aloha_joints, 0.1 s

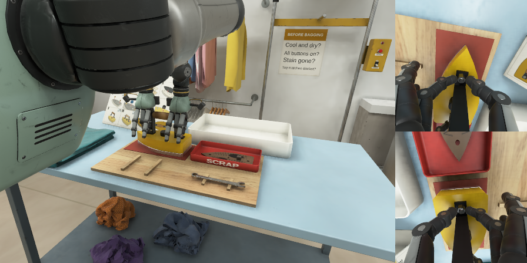R joints 103 11 -119 72 -69 20 -27, 620 -92 95, -1 0 -100, -100 3 1, 14, tips 0 -17 145, 23 78 145, 0 15 146, -23 80 144. L joints 103 7 -118 69 -68 21 -23, 622 53 95, 1 -1 -100, 100 7 0, 15, tips 0 18 145, 23 -79 145, 0 -15 146, -23 -85 142. Torso joints 708. Base. Camera -168 -405 417, 89 28 -35, 31 -95 3
[1.793, 0.116, -2.065, 1.203, -1.191, 0.367, -0.398, 0.12, 0.000, 0.018, 0.145, 0.023, -0.079, 0.145, 0.000, -0.015, 0.146, -0.023, -0.085, 0.142, 1.803, 0.197, -2.072, 1.257, -1.204, 0.354, -0.477, 0.11, 0.000, -0.017, 0.145, 0.023, 0.078, 0.145, 0.000, 0.015, 0.146, -0.023, 0.080, 0.144, 0.708, 0.000, 0.000, 0.000]

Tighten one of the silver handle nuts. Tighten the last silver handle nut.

[1.793, 0.116, -2.064, 1.204, -1.191, 0.367, -0.397, 0.13, 0.000, 0.018, 0.145, 0.023, -0.083, 0.143, 0.000, -0.015, 0.146, -0.023, -0.088, 0.140, 1.802, 0.198, -2.073, 1.259, -1.204, 0.353, -0.478, 0.13, 0.000, -0.018, 0.145, 0.023, 0.082, 0.143, 0.000, 0.015, 0.146, -0.023, 0.084, 0.142, 0.708, 0.000, 0.000, 0.000]
